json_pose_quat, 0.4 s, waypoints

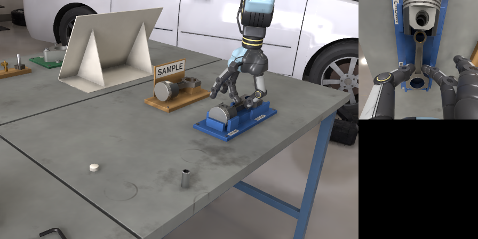R 618 -526 65, 4 -7 -100, 95 -30 5, 13, tips 0 -19 175, 30 95 176, 0 17 177, -30 95 176. Camera 380 553 490, 35 -84 -42, -91 -41 5
{"arm": {"position": [0.618, -0.526, 0.065], "rotation": [0.037, 0.806, 0.591, -0.005], "gripper": 0.013, "thumb": [0.000, -0.019, 0.175], "index": [0.030, 0.095, 0.176], "middle": [0.000, 0.017, 0.177], "ring": [-0.030, 0.095, 0.176]}}

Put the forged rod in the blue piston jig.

{"arm": {"rotation": [0.034, 0.805, 0.592, -0.003], "gripper": 0.000, "thumb": [0.000, 0.001, 0.166], "middle": [0.000, -0.014, 0.162], "ring": [-0.030, 0.096, 0.176]}}
